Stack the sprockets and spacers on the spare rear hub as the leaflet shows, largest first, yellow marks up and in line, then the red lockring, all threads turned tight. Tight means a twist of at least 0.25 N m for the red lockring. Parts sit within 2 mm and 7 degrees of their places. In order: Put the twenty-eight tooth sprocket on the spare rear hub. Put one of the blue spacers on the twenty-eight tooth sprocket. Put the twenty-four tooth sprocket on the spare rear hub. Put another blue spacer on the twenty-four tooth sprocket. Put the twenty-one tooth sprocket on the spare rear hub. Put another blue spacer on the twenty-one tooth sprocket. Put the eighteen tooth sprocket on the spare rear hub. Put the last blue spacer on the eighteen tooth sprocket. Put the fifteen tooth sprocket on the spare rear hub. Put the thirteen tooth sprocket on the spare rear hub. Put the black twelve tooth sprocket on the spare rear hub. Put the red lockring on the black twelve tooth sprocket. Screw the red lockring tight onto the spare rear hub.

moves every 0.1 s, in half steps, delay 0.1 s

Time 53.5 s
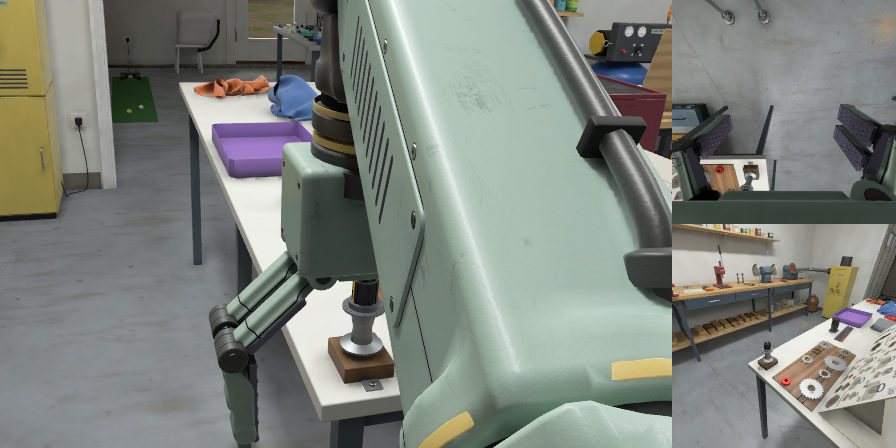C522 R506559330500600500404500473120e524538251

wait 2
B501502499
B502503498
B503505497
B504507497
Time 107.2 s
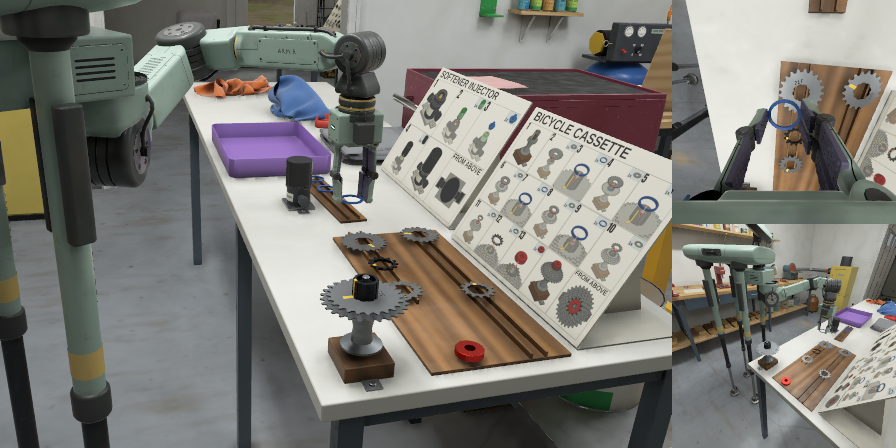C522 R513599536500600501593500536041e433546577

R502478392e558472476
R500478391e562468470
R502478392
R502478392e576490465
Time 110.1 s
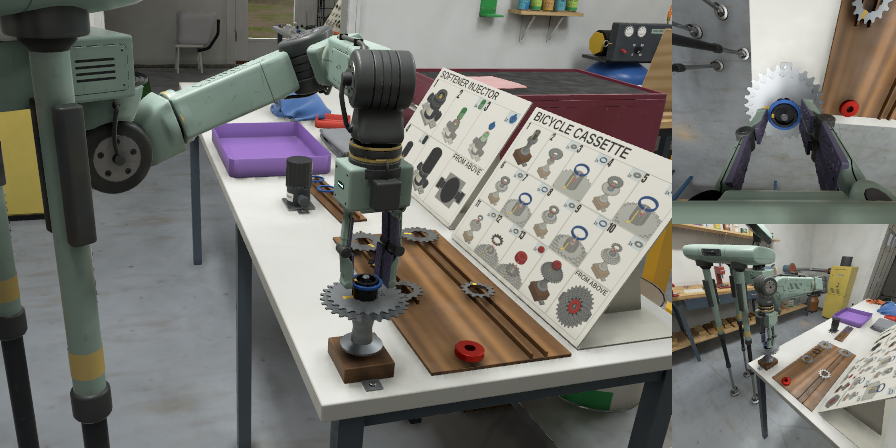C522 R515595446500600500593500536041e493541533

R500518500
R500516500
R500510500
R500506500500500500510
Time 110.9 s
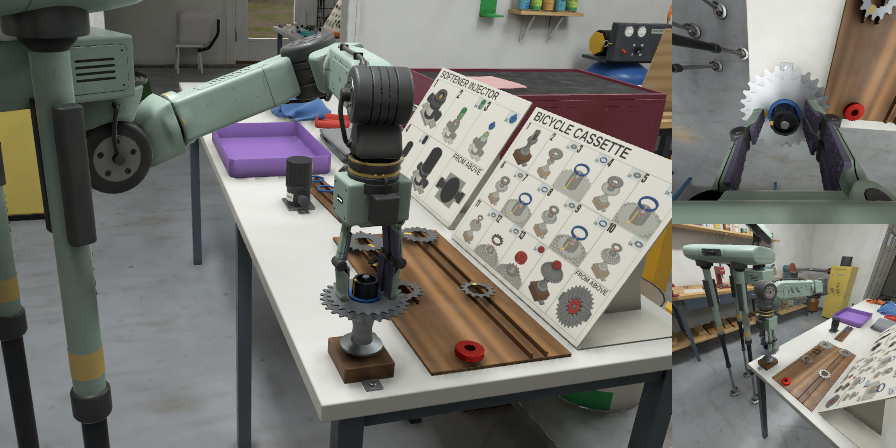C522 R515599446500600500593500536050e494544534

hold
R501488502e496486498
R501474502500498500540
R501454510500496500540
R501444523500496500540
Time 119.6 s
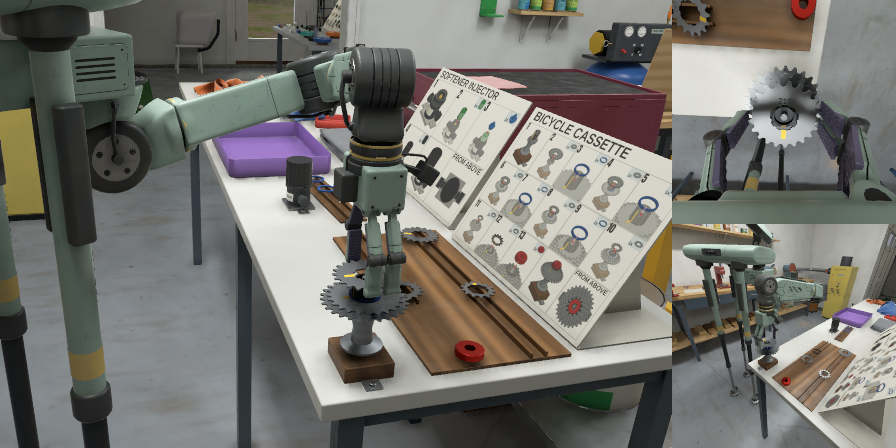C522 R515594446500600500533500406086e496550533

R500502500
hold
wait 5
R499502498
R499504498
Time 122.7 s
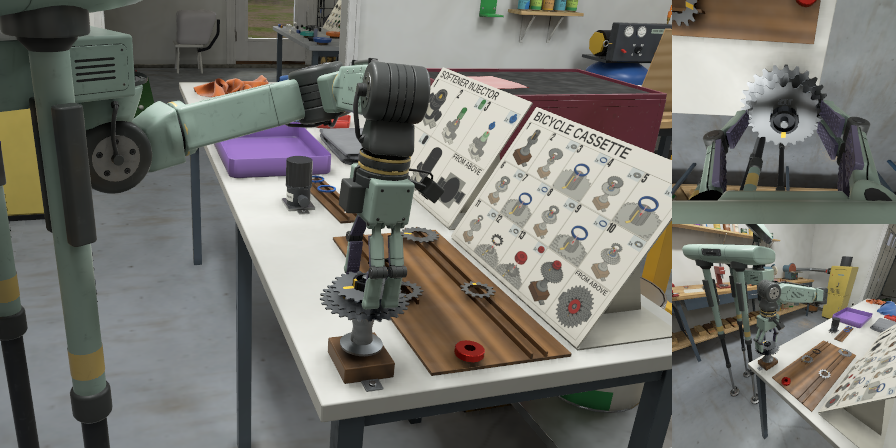C522 R515599446493600498533500406086e497555534

R500508500500500500510
R500504500500500500508
hold
hold
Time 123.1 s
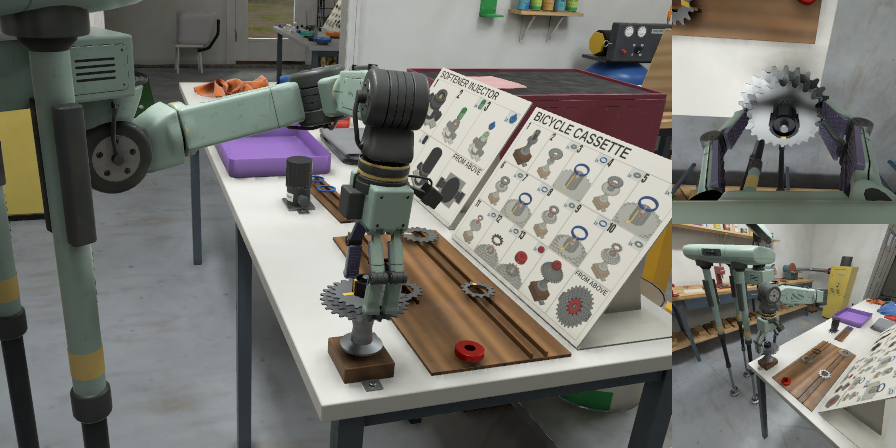C522 R515600446493600497533500406093e497556534

hold
hold
R500488500
R498474501500498500460
R498454507500492500500e493470501
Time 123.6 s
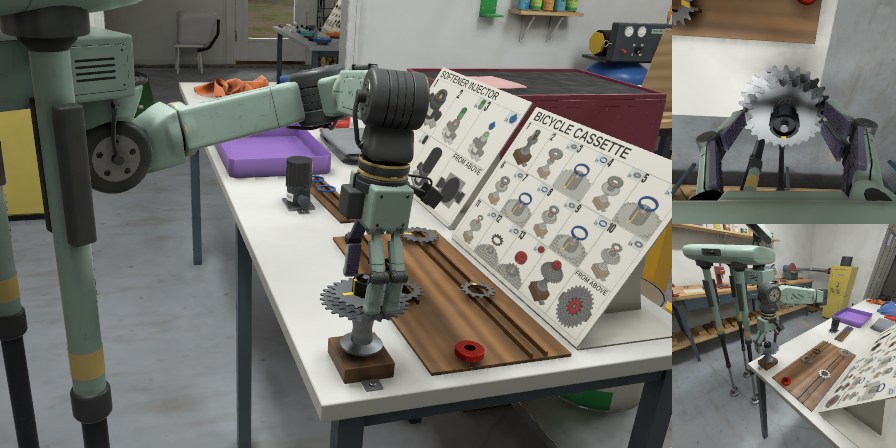C522 R515599446493600498533500406095e497555534

R500442518500486500500e485462510
R497446545502480499500e472470535
R495460573502474499500e449462560
R493478596500472500500e428456579
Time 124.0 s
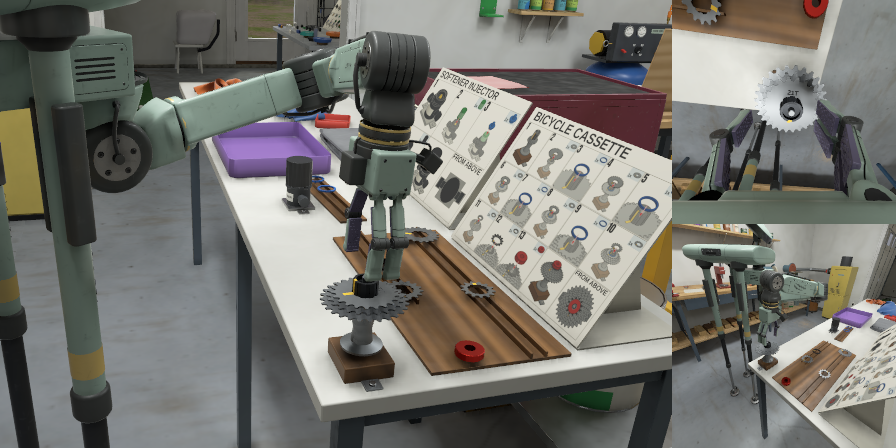C522 R515589451494600497542500409075e494549537

R493492607500472500500e423480585
R493500610500472500500e423502583
R495506610503472500500
R498510610503472500500
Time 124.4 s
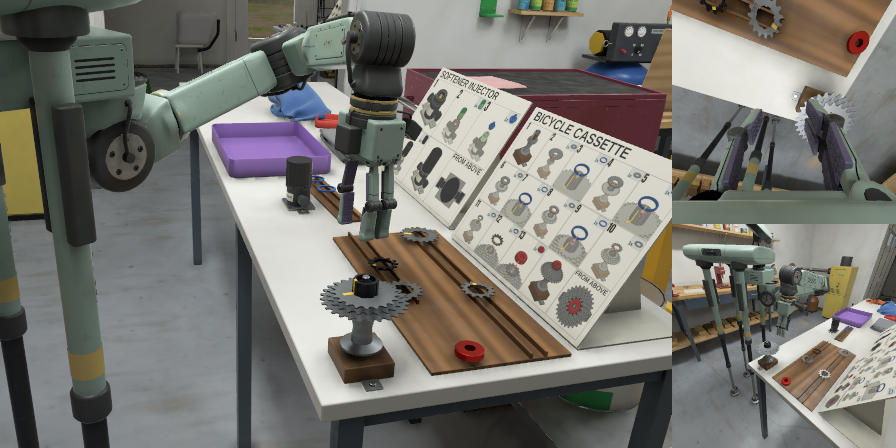C522 R513586473495600496560500420055e478545555

R498514610503470500500
R499516612502470499500e410496555
R501518611502472499500e403480547
R501518611503472500500e414492538
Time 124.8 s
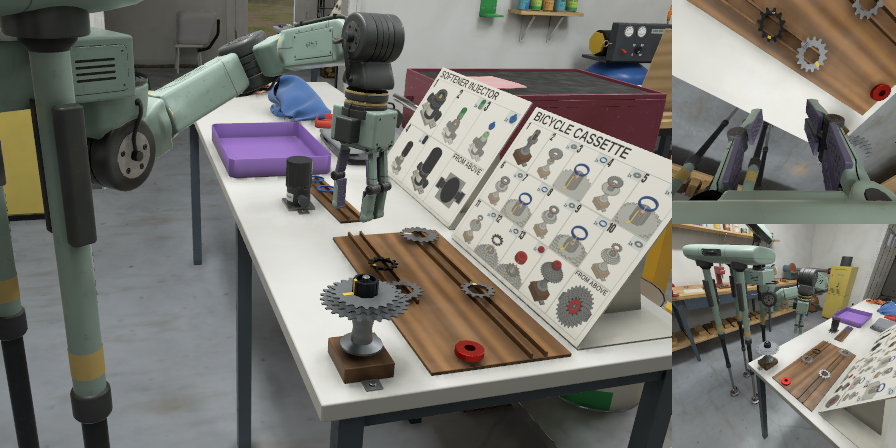C522 R512588493496600496574500433055e460548568

R502518609503472500500e425510533
R502520612502472499500e430520529
R501518611502472499500e433516524
R501520608503472500500e442516519
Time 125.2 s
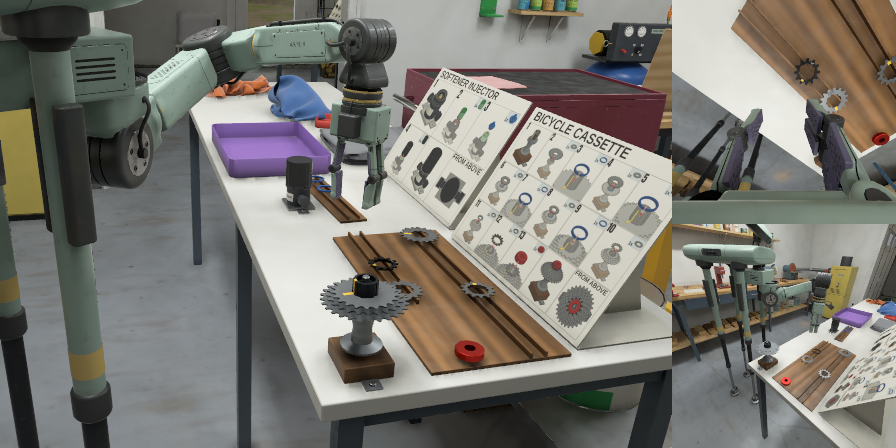C522 R513592516497600496586500449055e443549575

R501520611503472500500e447514515
R501518608503472500500e452514512
R502518609503470500500e455512510
R504520611502470499500e461512507
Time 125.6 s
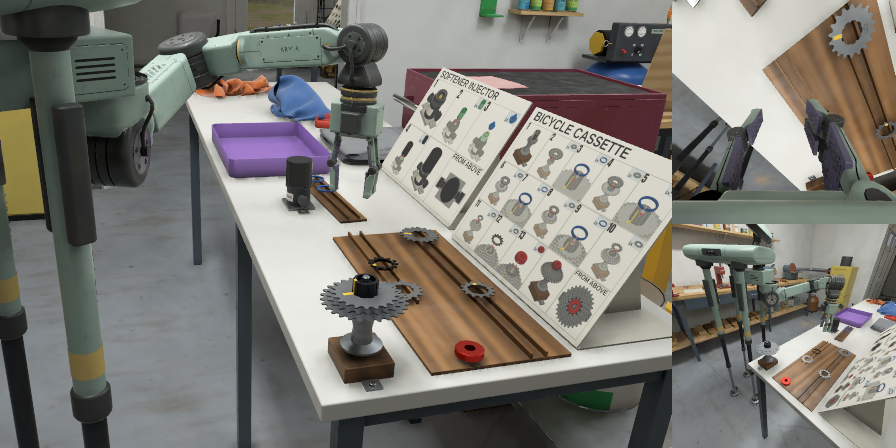C522 R513597543498600496596500470055e431552579

R501520608502472499500
R502518609504472499500
R502518609504472499500
R502520609503472500500e491508502
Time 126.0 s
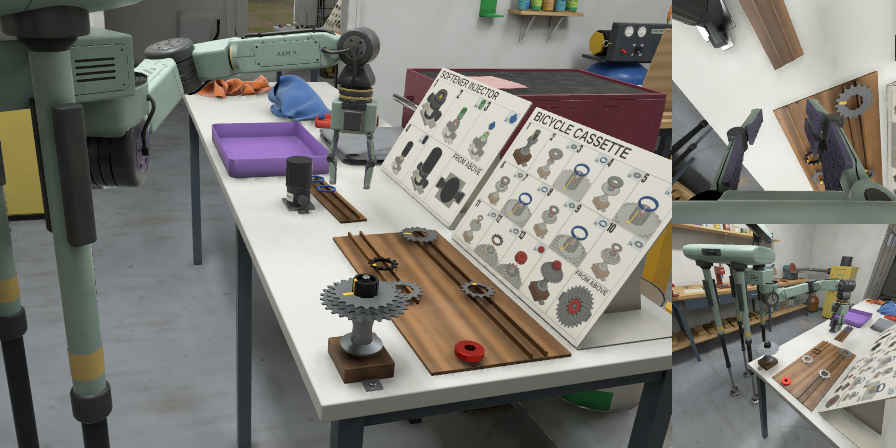C522 R513601566500600497600500492055e425555580

R501520611503472500500e496506501
R502518609503472500500e503504500
R502518609503472500500e510506499
R498518608504472499500e514508501
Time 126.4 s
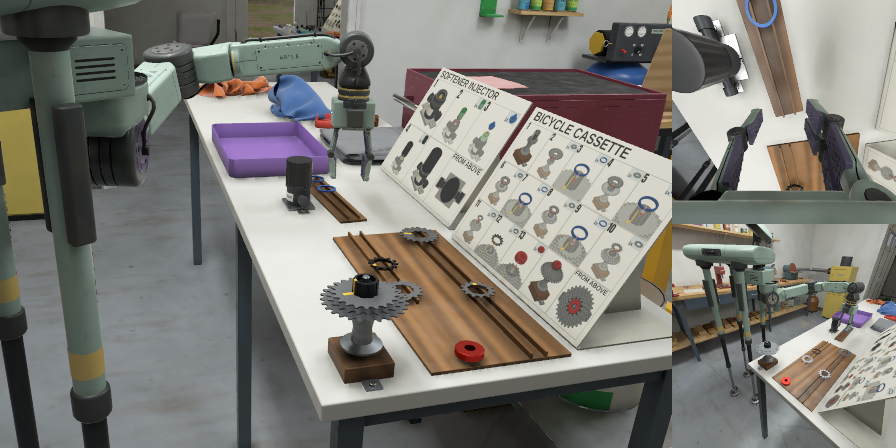C522 R513605590500600497599501513055e424557580

R493518602504472499500e514508501
R477516586504470499500e498502501
R463514564503472500500
R453518544503474500500
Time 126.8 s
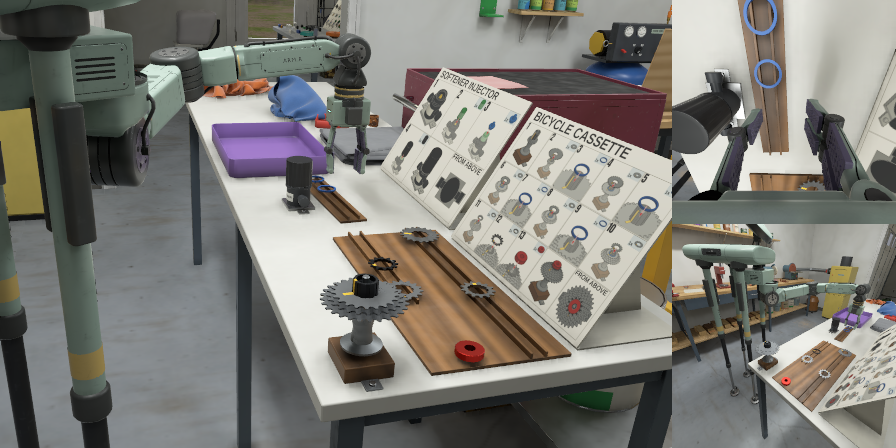C522 R511608609500600498595501531055e426559581

R457528527503478500500
R472532511503486500500
R490528504502492499500
R500518500
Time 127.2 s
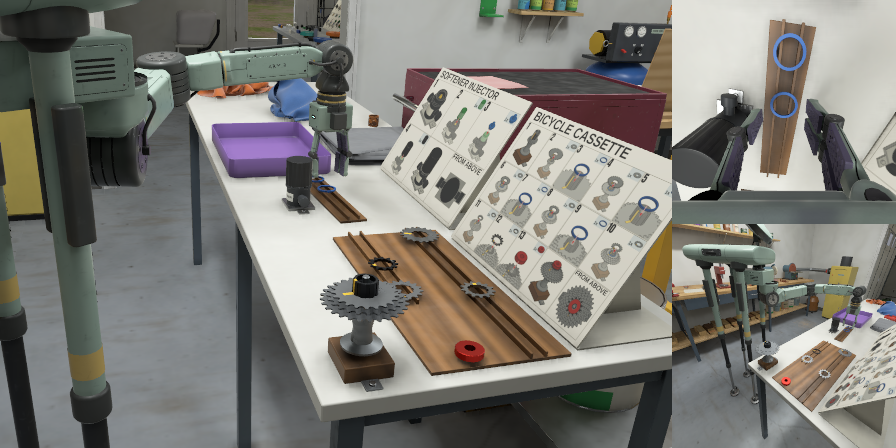C522 R502614618500600500588500548055e419561581

R500510500
R500504500
R500502500
hold
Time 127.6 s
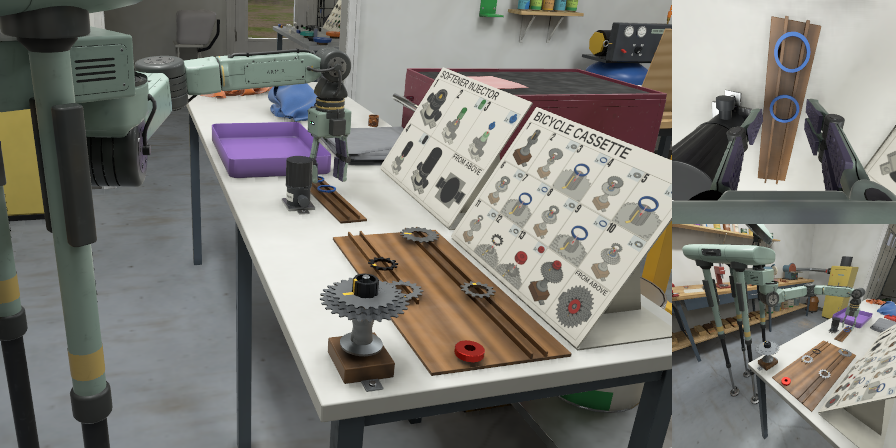C522 R502617617500600500587500549055e419563581

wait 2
R500504500
R500510500
R503518500
R503522500
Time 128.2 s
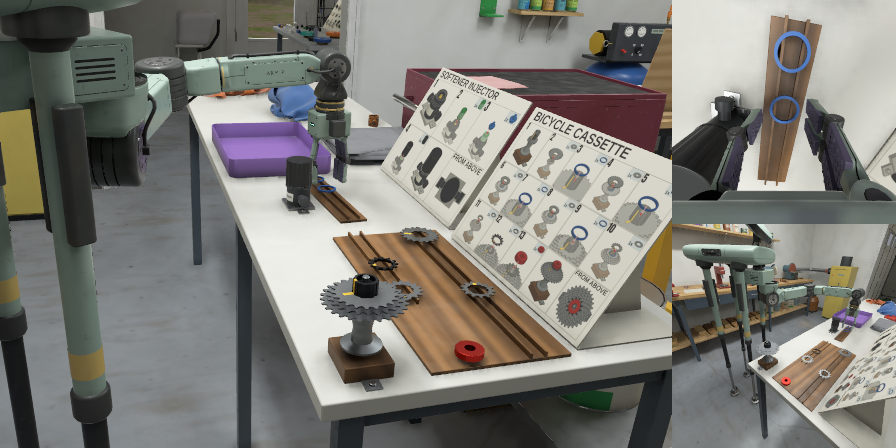C522 R502618617500600500587500549055e419564581

R500520500e504502502
R500514500
R500506500
R500504500
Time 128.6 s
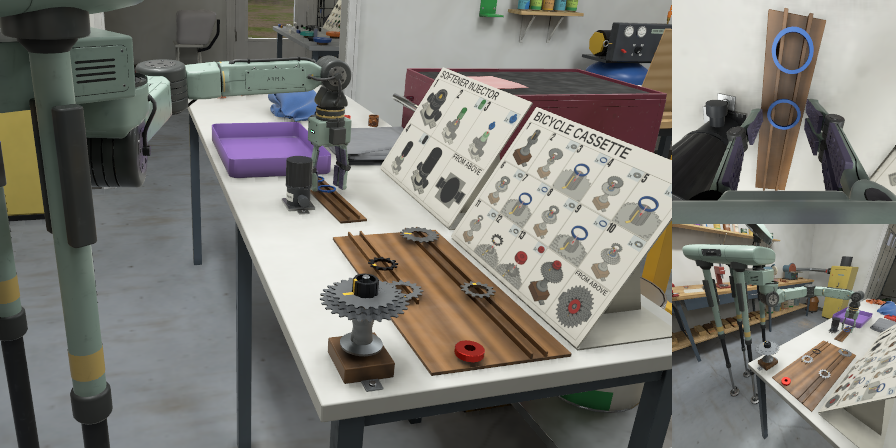C522 R502622618500600500587500549055e419565581

hold
R500500500500500500481
hold
hold
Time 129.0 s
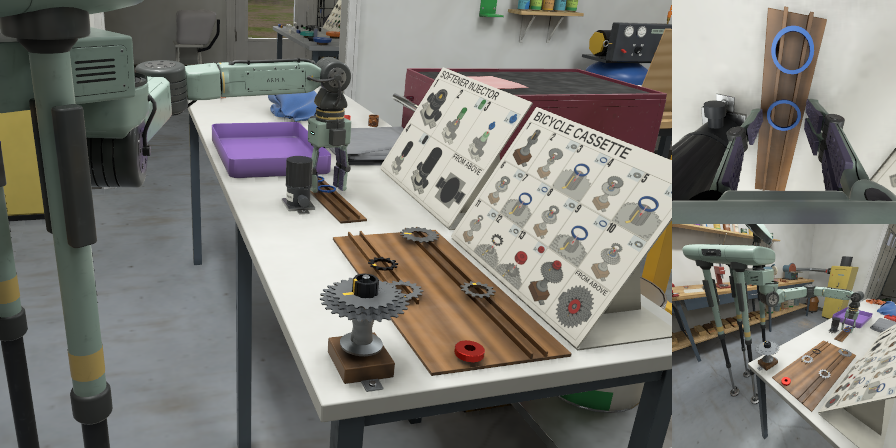C522 R502622618500600500587500549054e419565582

hold
hold
hold
hold
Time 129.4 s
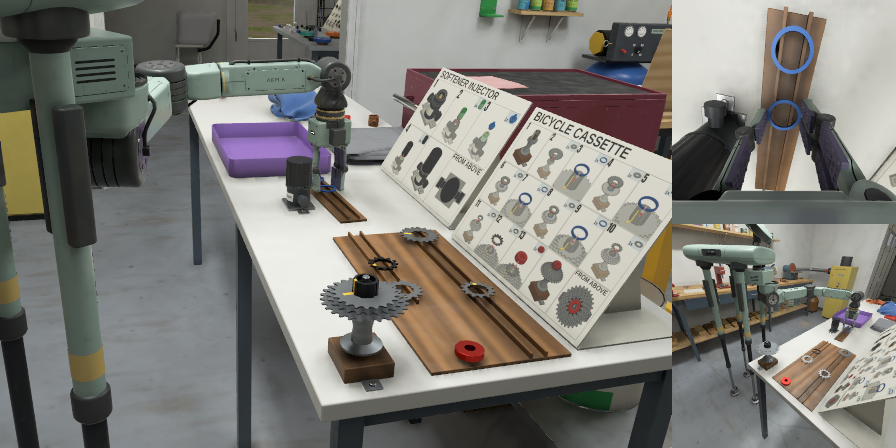C522 R502622618500600500587500549041e419565582

R500500500500500500494
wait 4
R500488500
R502472499
R508450493
R517436486
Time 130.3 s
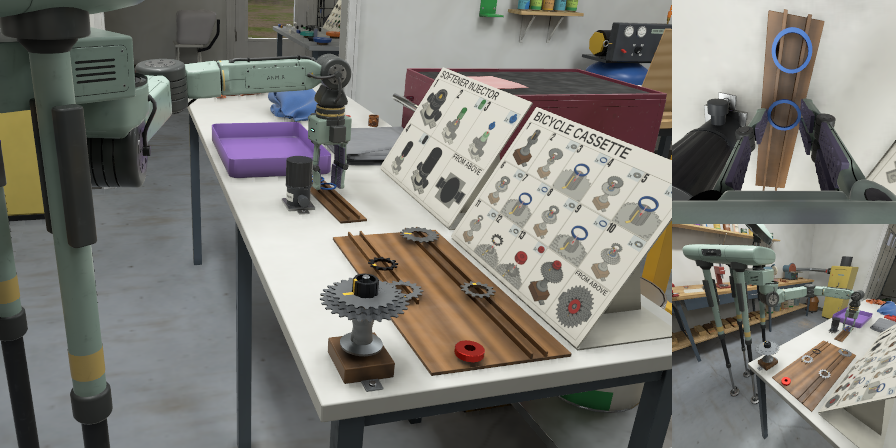C522 R502620618500600500587499549041e419564581

R529440469e526462496
R537450452
R529462427
R519472404
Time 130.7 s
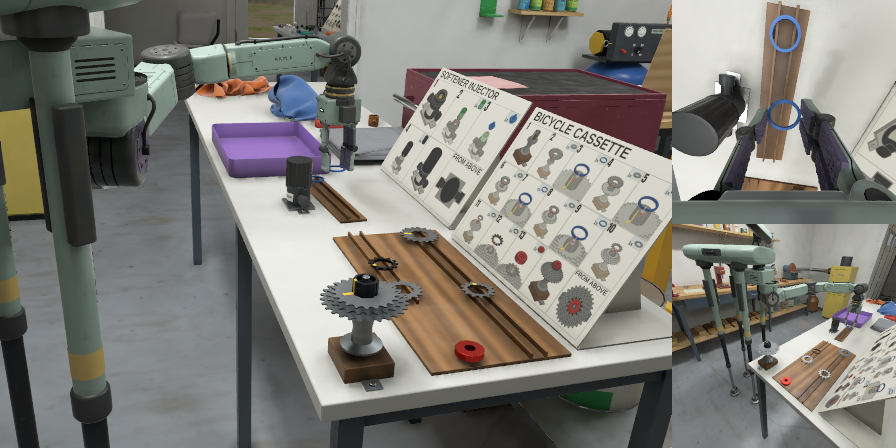C522 R507607611500600501587499549041e423557581

R507480393e490484498
R505484387e490486498
R502484387e493488498
R501484388e503486497
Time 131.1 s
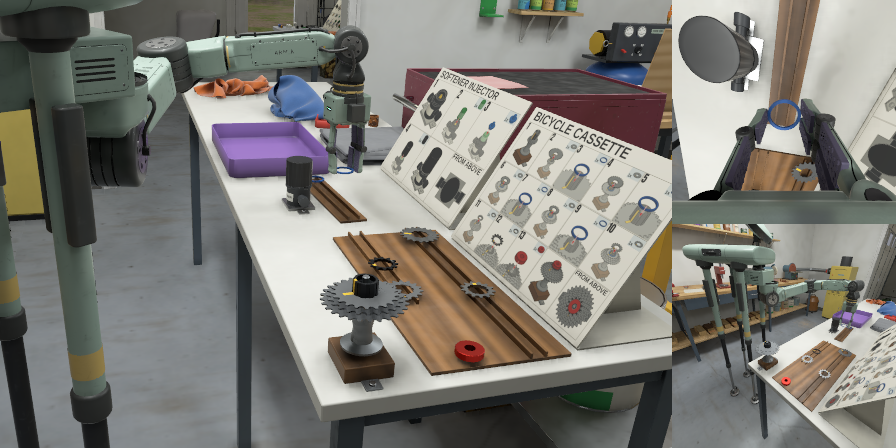C522 R510602589500600502587499549041e421554580

R501484385e507484496
R501484385e514482495
R502486387e522482494
R502486387e529482493
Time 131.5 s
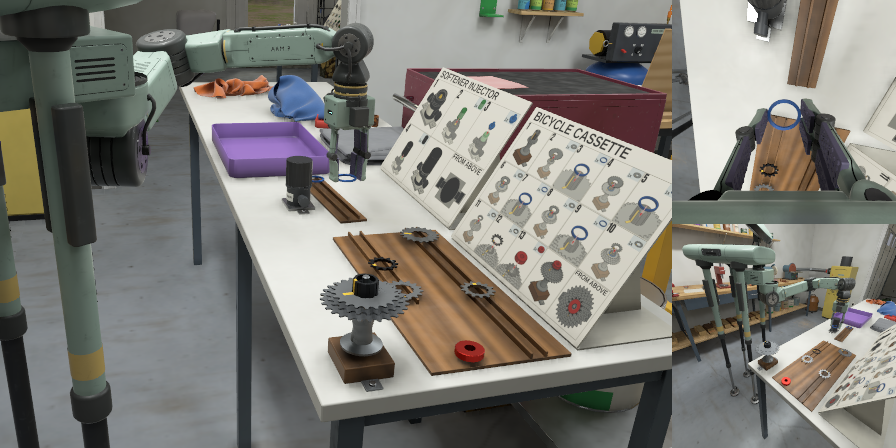C522 R511599566500600501587499549041e422550579

R502484387e535478491
R502484387
R502484384
R502486387
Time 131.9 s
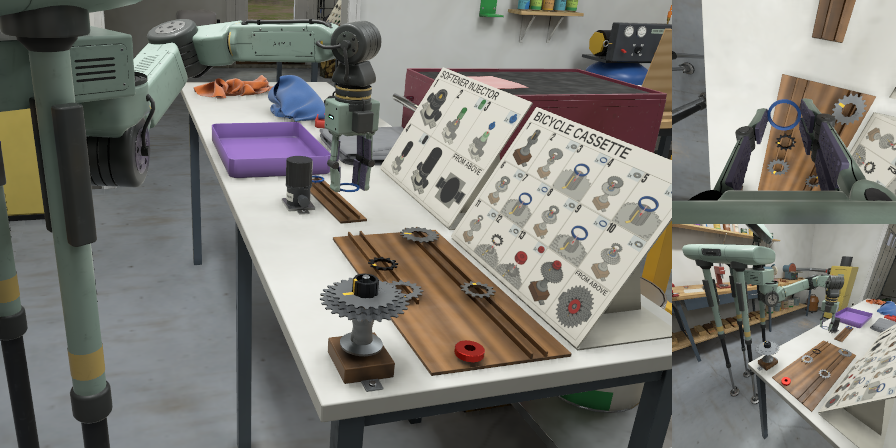C522 R511596542500600501587499549041e429546577

R504484385e558470478
R502484384e563466472
R502484387e565468468
R502486387e577488467
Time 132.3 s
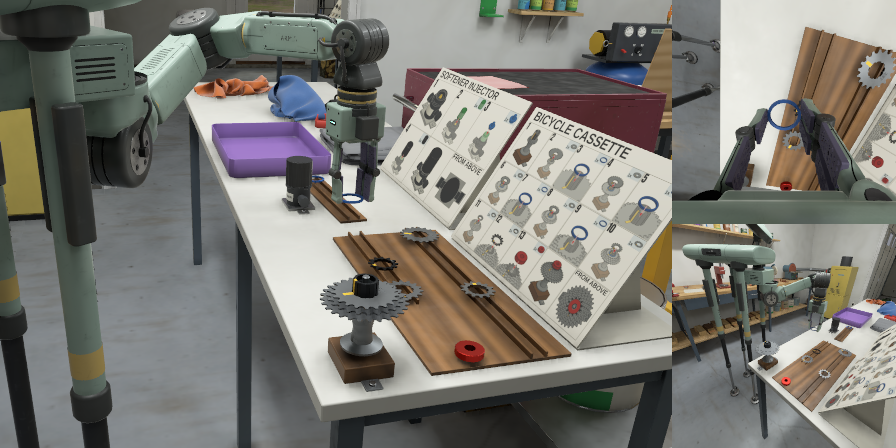C522 R512592518500600501587499549041e441540573

R502484384e589504465
R504484385e587496456
R502486387e582484447
R503486388e586500443
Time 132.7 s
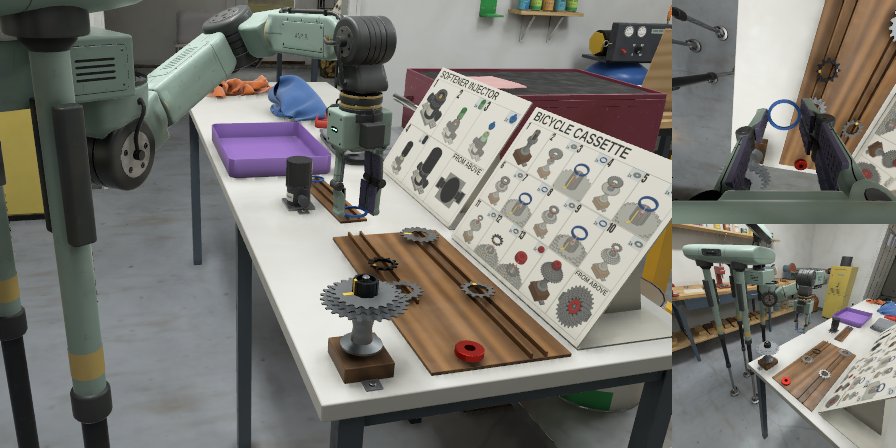C522 R512589493500600501587499549041e459537565

R504488385e587502435
R505492387e580496427
R505494387e583508422
R506500391e578514419
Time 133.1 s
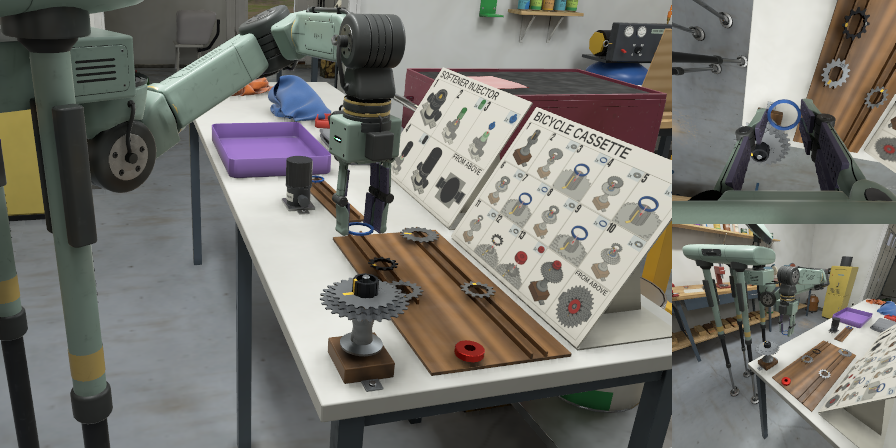C522 R513587472500600501587500549041e477536551

R507512404e559506425
R507518422e540500439
R505522454e524504466
R501524480e511508488
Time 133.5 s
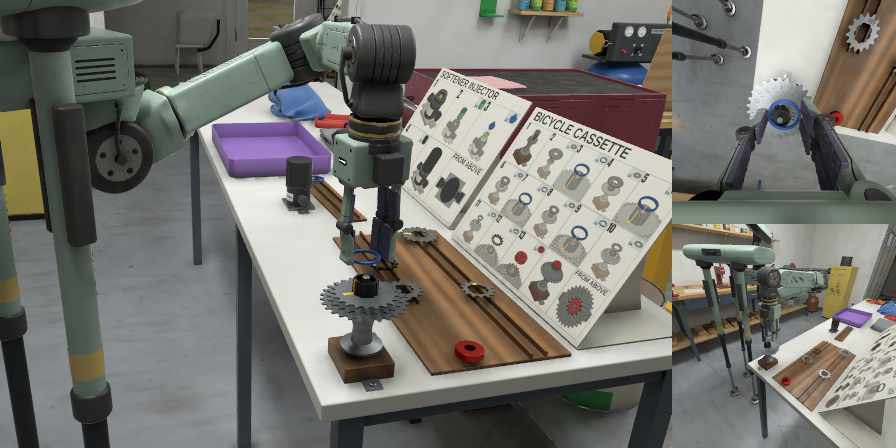C522 R515588449500600501587500549041e490537535

R500520494
R502512499
hold
hold
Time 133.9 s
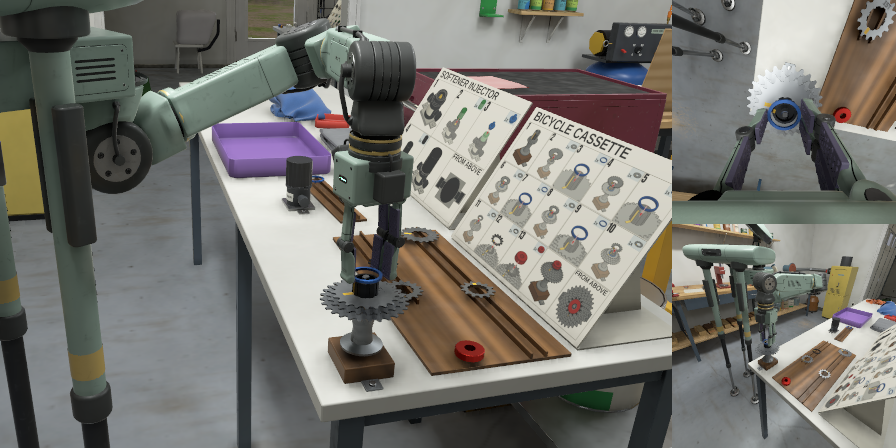C522 R515592446500600500587500549041e492539533

R498502501
hold
hold
hold
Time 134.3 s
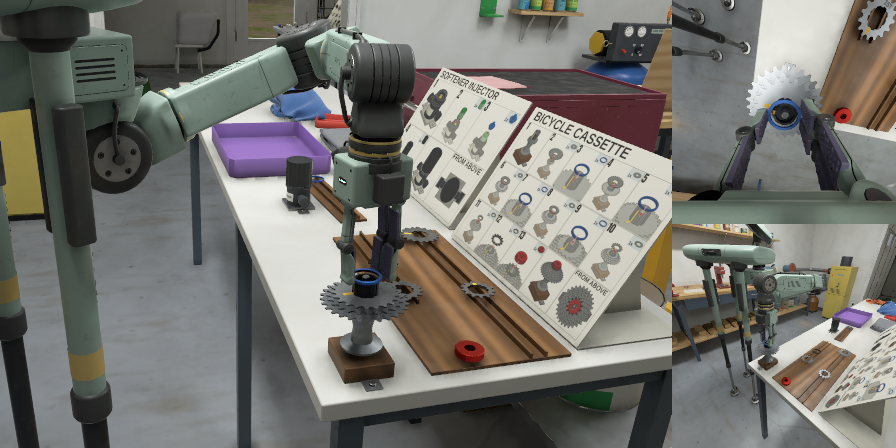C522 R515593446500600500587500549041e492539533

R500502500
R500506500
R500512500
R500516500
R500518500
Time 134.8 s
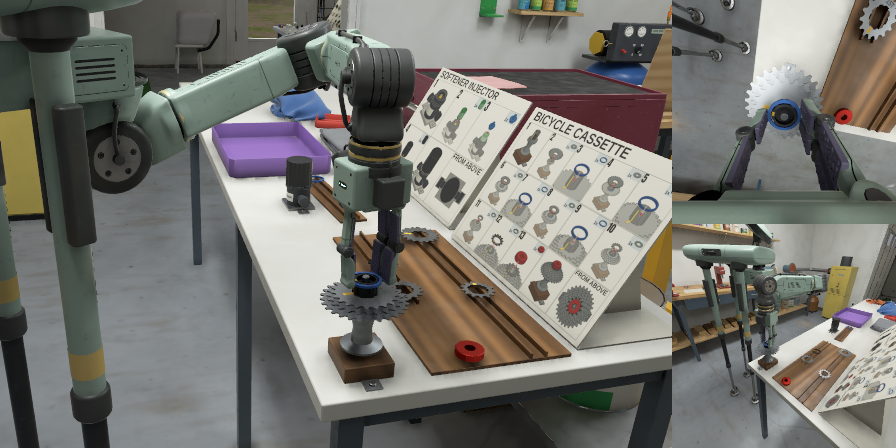C522 R515594446500600500587499549041e492540533

R500516500
R500512500
R500508500500500500510
R500504500500500500509
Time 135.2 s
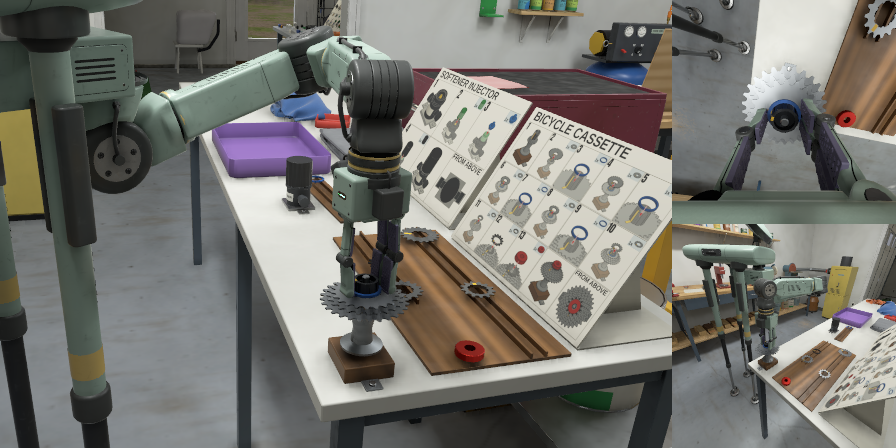C522 R515597446500600500587500549041e493541534

hold
hold
hold
hold
R500488500
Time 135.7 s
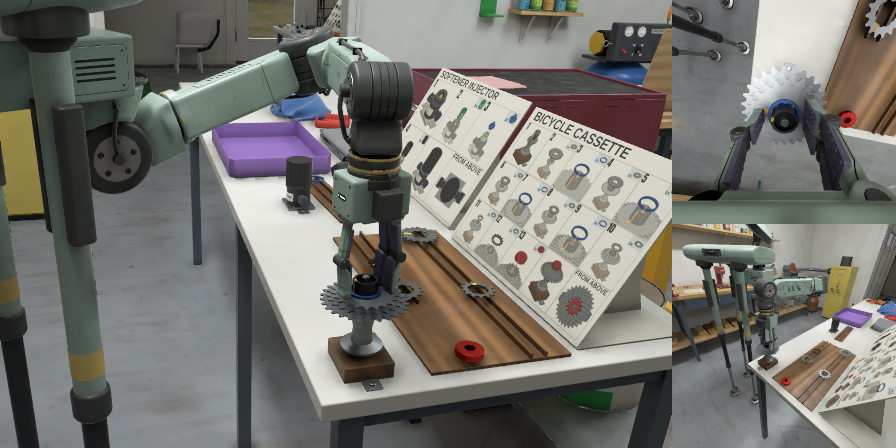C522 R515598446500600500587500549050e493542534

R500474503500500500538
R502458511e488480508
R508448527500502500500e482478516
R517456556500504500500e472490538
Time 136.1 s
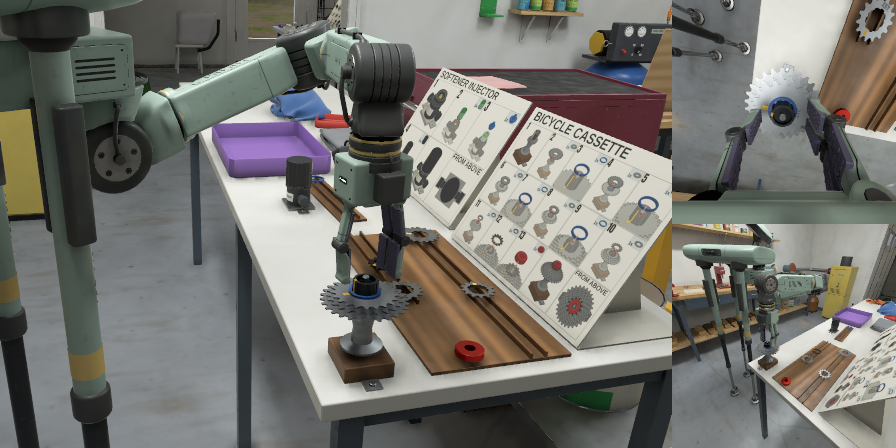C522 R515591448500600500587499549061e492539534

R527472583500506500500e464504556
R531488600500506503500e459516565
R534498606501506502500e457522567
R534508606500504500500e456526562
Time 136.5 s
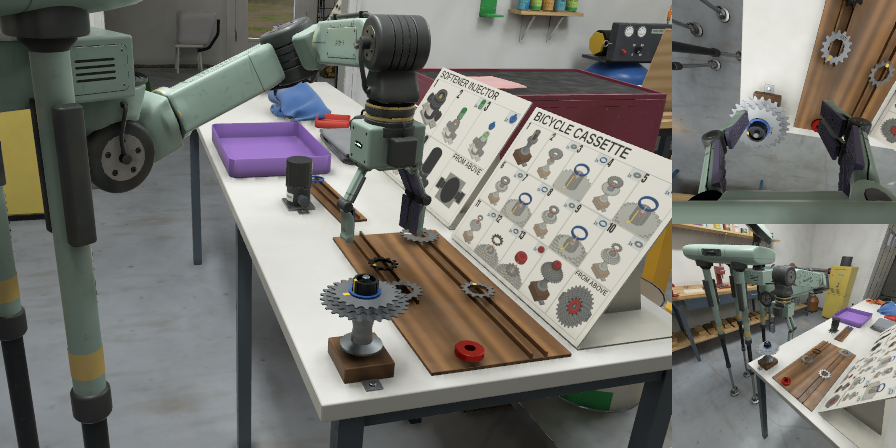C522 R521586466500600500589501545088e484540545

R532514607502504499500e455526558
R534522609502506499500e457532554
R535528607502506499500e459530547
R533532604501506502500
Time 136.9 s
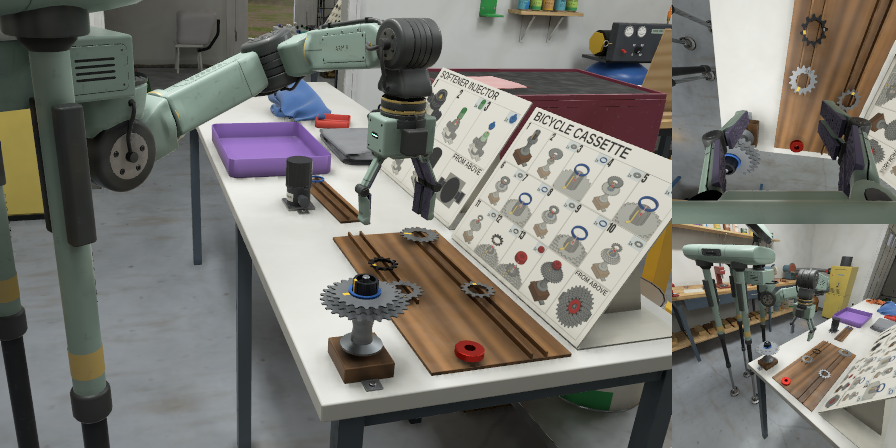C522 R527589486500600500591500542088e475546558

R531534606
R531536603502504499500
R534536603502506499500e468528528
R533534601502506499500e470522523
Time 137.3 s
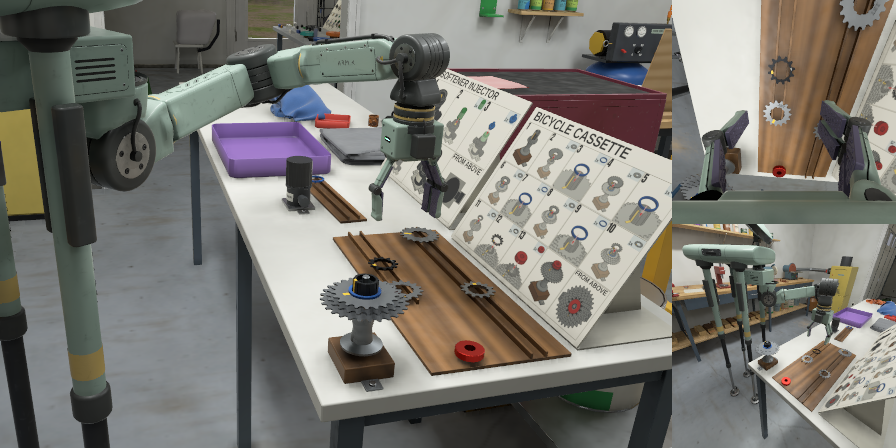C522 R534597511500600500593500538088e467554566

R533536604502506499500e475522520
R531536603e479520516
R534536603502504499500e484518512
R533536604502506499500e491518508
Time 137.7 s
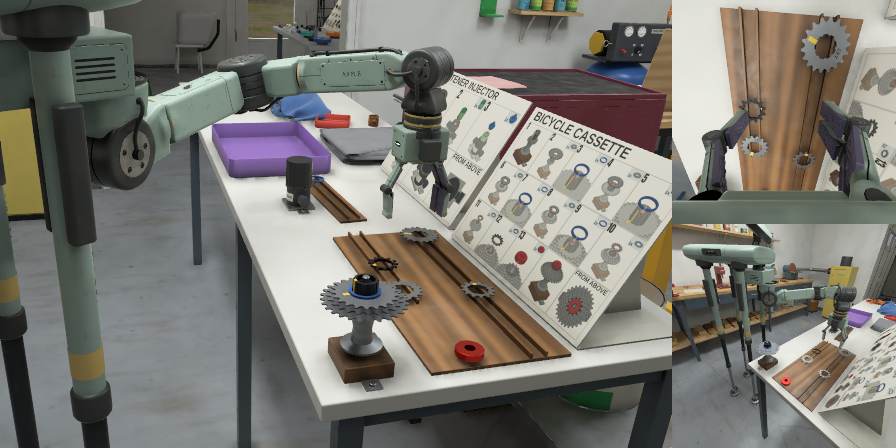C522 R541604533500600500594500534088e461559570

R532538597502506499500e492522507
R527542585502504499500e498524504
R520544562502504499500e501520502
R512538535
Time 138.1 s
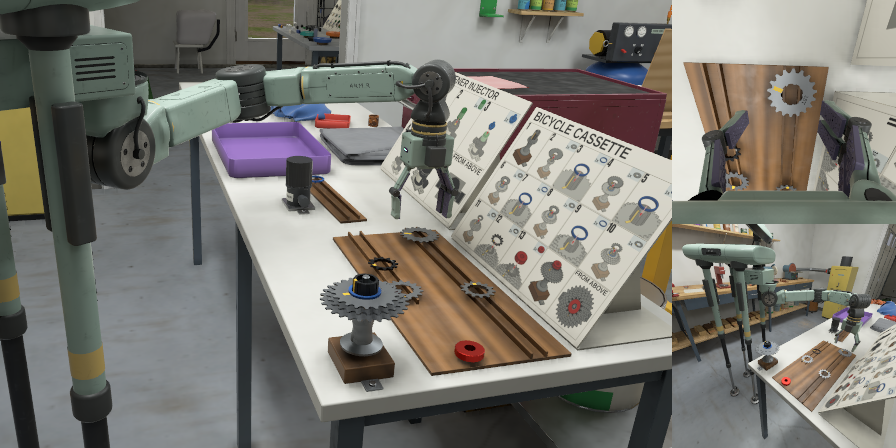C522 R547613552499600500595501531088e460563572

R506530513
R503520503
R500510500
R500502500
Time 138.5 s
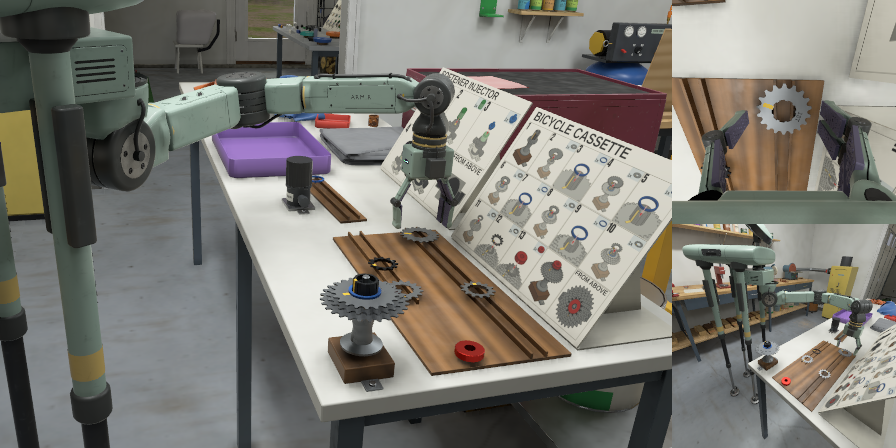C522 R548619555500600500595500530088e460567572

hold
R502502499
hold
hold
hold
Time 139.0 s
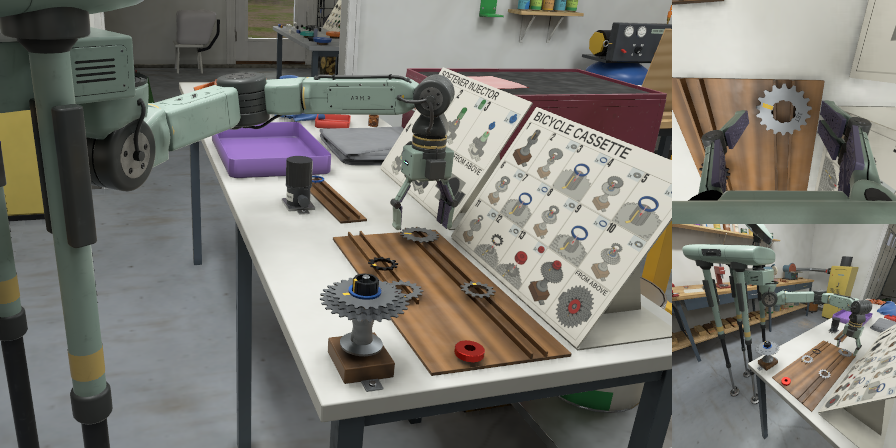C522 R548619555500600500595500530088e460567572

R499508498
R500516497
R500522497
R502522499
R500516500
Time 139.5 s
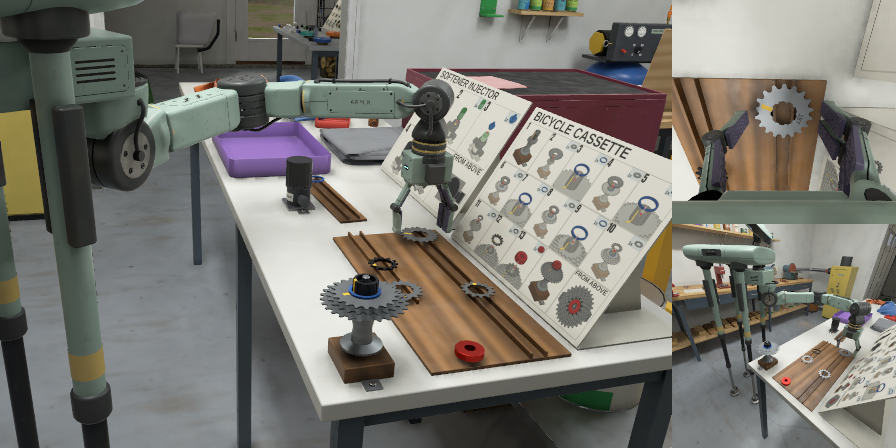C522 R548622555500600500595500530088e460568572

hold
hold
R498500501500500500479
hold
